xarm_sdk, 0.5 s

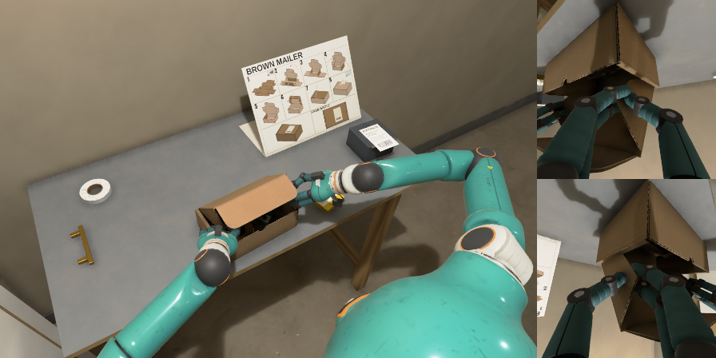R 538 -129 121, 69 43 -58, -60 79 -11, 1, tips 0 -9 144, 12 13 148, -12 5 146. L 538 85 116, 68 -44 -59, 60 79 10, 0, tips 0 6 144, 12 -3 145, -12 -8 146. Base. Camera 4 329 930, 55 -40 -74, -58 -81 1
right.set_servo_cartesian([537.6, -128.7, 121.4, -168.9, 53.8, -134.2])
right.set_gripper_position(4)
right.move_thumb(0.0, -8.6, 144.1)
right.move_index(11.5, 13.0, 148.3)
right.move_middle(-11.5, 5.0, 146.3)
left.set_servo_cartesian([538.4, 84.8, 116.4, 170.1, 53.1, 134.8])
left.set_gripper_position(0)
left.move_thumb(0.0, 6.1, 144.3)
left.move_index(11.5, -2.5, 145.4)
left.move_middle(-11.5, -8.2, 145.9)
base.move(0.0, 0.0, 0.0)

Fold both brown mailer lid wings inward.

right.set_servo_cartesian([537.3, -130.0, 117.1, -169.0, 53.0, -133.9])
right.set_gripper_position(0)
right.move_thumb(0.0, -5.5, 143.6)
right.move_index(11.5, -1.5, 141.6)
right.move_middle(-11.5, 4.4, 145.2)
left.set_servo_cartesian([537.8, 95.5, 119.9, 168.4, 51.9, 130.5])
left.set_gripper_position(71)
left.move_thumb(0.0, 16.7, 145.0)
left.move_index(11.5, -15.4, 145.8)
left.move_middle(-11.5, -19.3, 146.5)
base.move(0.1, -0.1, 0.0)
